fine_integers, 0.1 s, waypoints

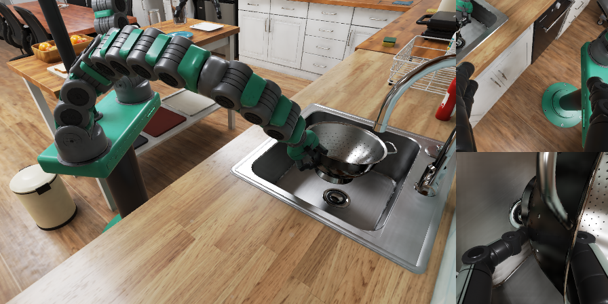R 854 -234 902, 50 33 -80, 67 44 60, 0, tips 0 -10 144, 12 5 146, -12 5 145. L 427 120 1248, 7 -71 -70, -100 -10 0, 126, tips 0 75 145, 12 -74 147, -12 -74 147. Camera 711 -910 1451, -15 78 -61, 99 16 -3
85442,-23393,90168,12952,24020,7942,0,0,-958,14427,1151,463,14557,-1152,482,14538,42713,11955,124763,18542,-16786,7675,12610,0,7515,14544,1151,-7409,14653,-1152,-7409,14653

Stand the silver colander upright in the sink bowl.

85421,-23605,85477,13374,23537,7943,0,0,1549,12948,1151,-1510,13439,-1152,-1404,13499,42708,11942,124775,18534,-16786,7671,12610,0,7515,14544,1151,-7410,14652,-1151,-7410,14652
